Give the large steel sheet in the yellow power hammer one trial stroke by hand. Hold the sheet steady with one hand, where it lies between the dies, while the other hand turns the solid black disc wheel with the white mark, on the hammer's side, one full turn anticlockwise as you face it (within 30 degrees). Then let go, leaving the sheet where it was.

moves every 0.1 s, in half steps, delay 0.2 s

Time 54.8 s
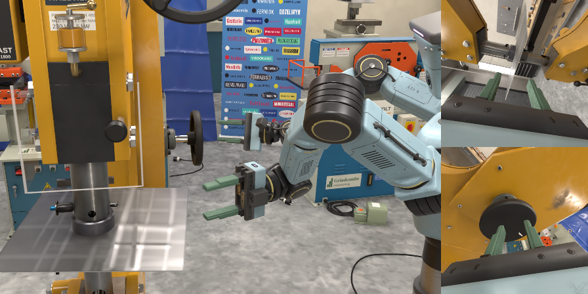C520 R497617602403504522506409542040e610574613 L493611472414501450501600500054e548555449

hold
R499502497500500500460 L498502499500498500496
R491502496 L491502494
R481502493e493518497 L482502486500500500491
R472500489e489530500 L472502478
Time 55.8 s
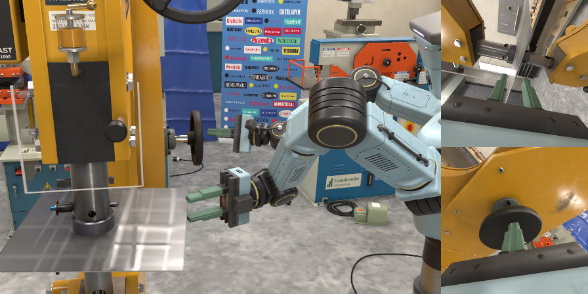C520 R489617600403504523507409542000e606583612 L484611465414500449500600500025e549556446

R484500496e494508489 L476500484
R487500499 L484500491
L489502496
hold
hold
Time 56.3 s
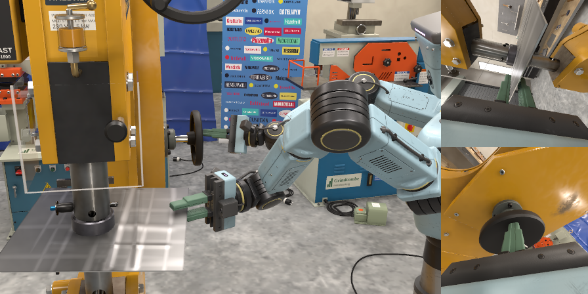C520 R486617599403504523507409542000e604587610 L477611461414500449499600500016e549557444

L496502500500500500484
R486500499
hold
hold
L496504500
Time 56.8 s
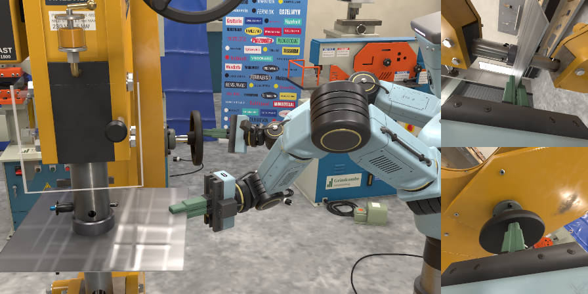C520 R486617599403504523506409542000e604587610 L477611461414499449499600500001e549557444

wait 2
R486504497
R485510494
R485524490
R484538485499498497500
R484558487
R481566493e488554493
R481572505e492564499
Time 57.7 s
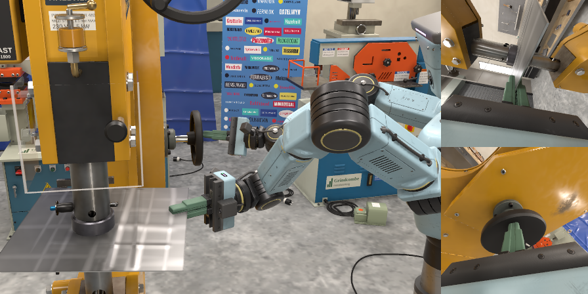C520 R486619598403502523508410542000e603589609 L477611461414499449499600500001e549558444

R477570519e494566500
R475564535e494554498
R472556547
R470542559
R469528565
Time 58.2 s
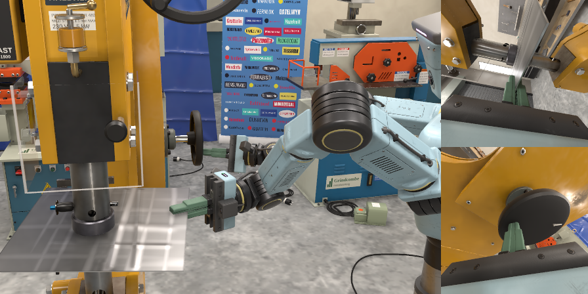C520 R486634600402504522506410542000e603602611 L477611461414499449499600500001e549558444

R468510569
R469496567
R468478565
R471466557
R472452549
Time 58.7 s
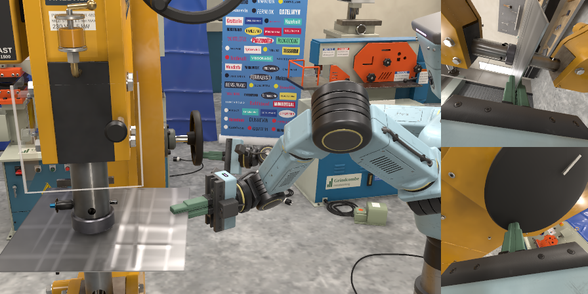C520 R483641616403504522505409542000e604610612 L478611461414499449499600500001e549558444

R473440541
R474432526
R478424513
R481424494
R484424481
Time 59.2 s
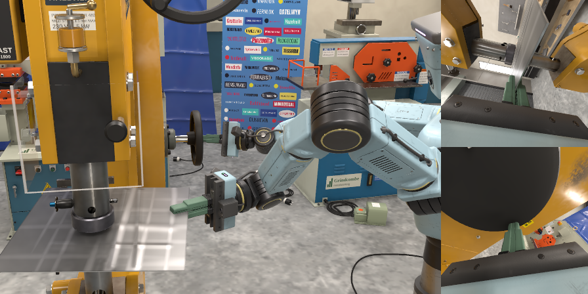C520 R481630629403505522505409542000e605606614 L477611461414499449499600500001e549558444

R488428465
R489434452
R492448441e499466487
R493458431e496476488
R494474422e495478481
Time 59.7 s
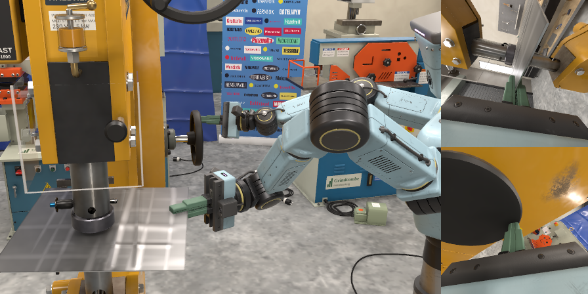C520 R481614626403506524505409542000e606591615 L477611461414499448499600500001e549558444

R496488419
R497506417
R496520419
R494536424
R493548432
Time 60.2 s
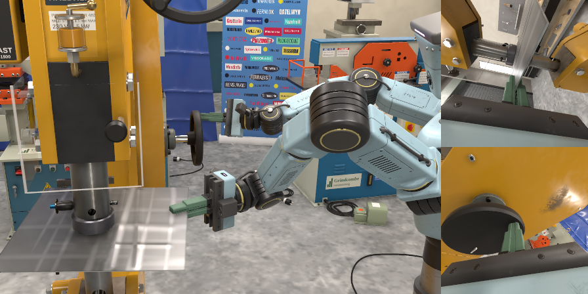C520 R484609611403504525507409542000e606584612 L477611461414499448499600500001e549558444

R490558444
R489560459
R486558471
R484552481
R484542487
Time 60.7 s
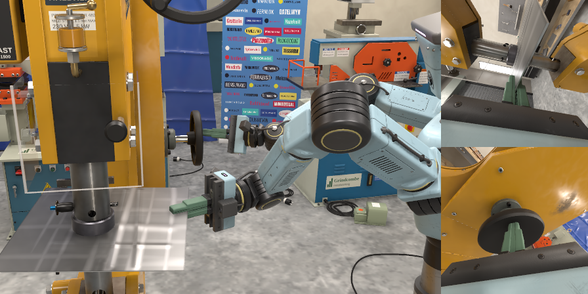C520 R486618599403503524508409542000e604589610 L477611461414499449499600500001e549558444

R482530491
R482520491
hold
hold
R488514493 L499504502501500498540
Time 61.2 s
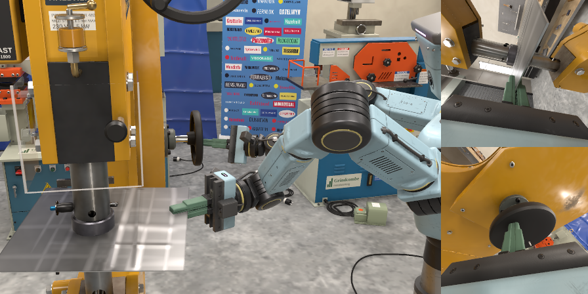C520 R486624598403503523508409542000e603593609 L477611461414499449499600500001e549558444

R494514493 L506504507501500498540
R509514495 L520504515501500498540
R525512497 L530502521500500500533
R541500506 L543500526
R551498503500500500540 L551498529
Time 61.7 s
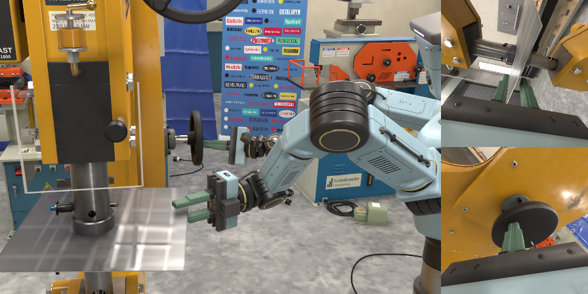C520 R487626597403504522506410542000e603593610 L479612462414500449500600500031e549557444

R552498499500500500540 L552498532e493492523
R551500497500500500540 L552500532e491492529
R549498496500500500537 L550500531e491498527
R543498494 L545502527
R530500495 L533500520
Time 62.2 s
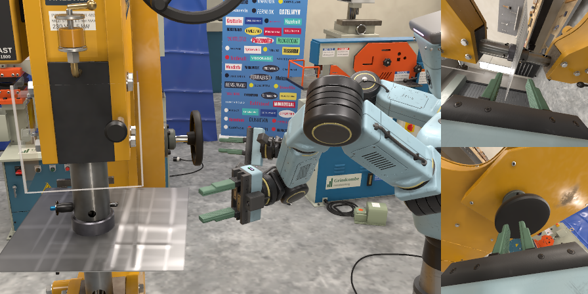C520 R500626597403504522506410542027e609588619 L493611470414500449500600500050e548556449

R519500497 L521500513
R509500499 L509500506
hold
hold
hold
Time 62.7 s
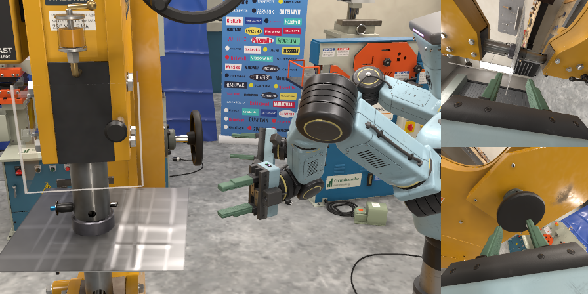C520 R507626596403504522506410542050e612585622 L501612475414500449500600500050e546556453

hold
hold
hold
hold
hold
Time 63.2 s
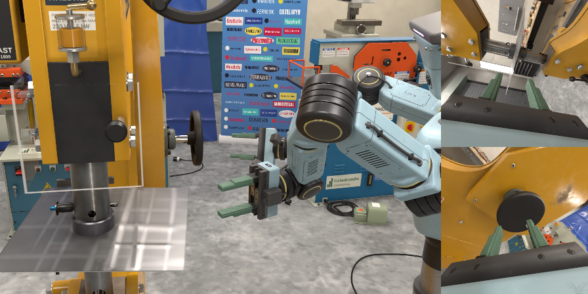C520 R507626596403504523506410542050e612585622 L501612475414500449500600500050e546556453

hold
hold
hold
hold
hold
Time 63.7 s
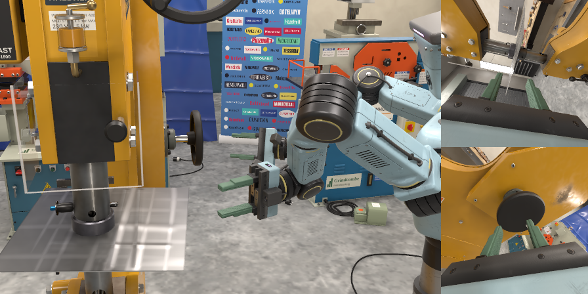C520 R507626596403504523506410542050e612585622 L501612475414500449500600500050e546556453

done
